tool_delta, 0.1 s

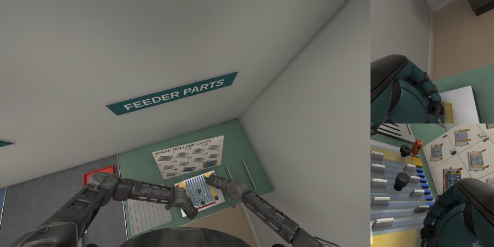R 171 934 -51, -1 100 0, -93 -1 38, 16, tips 15 31 124, 24 62 125, 6 63 125, -10 42 57. L 23 933 -199, 0 100 1, -62 -1 79, 16, tips 16 -31 124, 24 -62 125, 6 -62 124, -10 -43 56. Base. Head 0 69. Camera 992, 0 93 36, 100 0 0

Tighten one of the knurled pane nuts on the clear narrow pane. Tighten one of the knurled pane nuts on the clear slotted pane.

R500503499499500550485t503516495i498492497m500495498r500500500 L500498500500501550485t501484495i499507498m500505498r500500500 B500500500 E500499
